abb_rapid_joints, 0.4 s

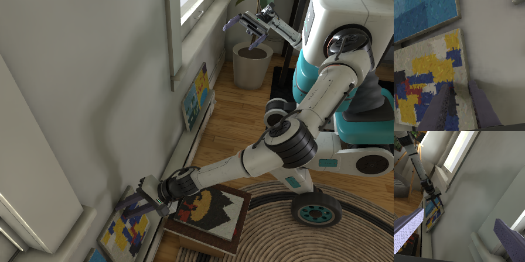R joints -8 29 19 127 -71 72 -76, 383 -151 699, 35 93 -7, 88 -30 37, 128. L joints 59 65 -103 68 -16 -15 21, 596 576 402, 78 21 -60, 61 0 79, 36. Torso joints 16. Camera 258 943 1148, 20 -71 -67, -96 -27 0
T_ROB_R: MoveAbsJ [-8.4,29.0,19.3,126.6,-71.1,71.8,-75.9], vmax, fine, tool0;
T_ROB_R: g_MoveTo 128.0;
T_ROB_L: MoveAbsJ [58.7,65.1,-102.6,67.7,-15.6,-15.0,21.2], vmax, fine, tool0;
T_ROB_L: g_MoveTo 35.9;
Set_torso [16.0];

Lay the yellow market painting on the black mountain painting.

T_ROB_L: MoveAbsJ [56.5,68.3,-101.2,72.3,-17.6,-16.7,21.9], vmax, fine, tool0;
T_ROB_L: g_MoveTo 35.7;
